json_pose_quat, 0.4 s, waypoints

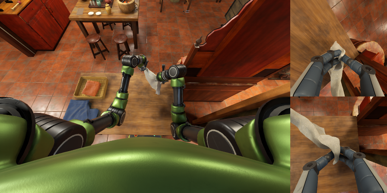R 518 -134 1124, 38 -13 -91, 0 -99 14, 0, tips 0 -14 145, 12 1 147, -12 3 146. L 643 9 1124, 29 -17 -94, 67 -66 33, 0, tips 0 13 143, 12 -1 146, -12 -2 146. Base. Head 0 66. Camera 94 0 1762, 41 0 -91, 0 -100 0
{"right": {"position": [0.518, -0.134, 1.124], "rotation": [0.070, 0.978, 0.013, 0.195], "gripper": 0.000, "thumb": [0.000, -0.014, 0.145], "index": [0.012, 0.001, 0.147], "middle": [-0.012, 0.003, 0.146]}, "left": {"position": [0.643, 0.009, 1.124], "rotation": [0.137, 0.906, 0.388, 0.104], "gripper": 0.000, "thumb": [0.000, 0.013, 0.143], "index": [0.012, -0.001, 0.146], "middle": [-0.012, -0.002, 0.146]}, "base": [0.000, 0.000, 0.000], "head": [0.000, 1.149]}

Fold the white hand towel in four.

{"right": {"position": [0.518, -0.134, 1.168], "rotation": [0.068, 0.979, 0.015, 0.191], "thumb": [0.000, 0.020, 0.124], "index": [0.012, -0.026, 0.130], "middle": [-0.012, -0.021, 0.131]}, "left": {"position": [0.642, 0.009, 1.167], "rotation": [0.135, 0.907, 0.386, 0.102], "thumb": [0.000, -0.014, 0.127], "index": [0.012, 0.022, 0.131], "middle": [-0.012, 0.021, 0.131]}, "base": [0.000, 0.001, 0.000], "head": [0.002, 1.149]}
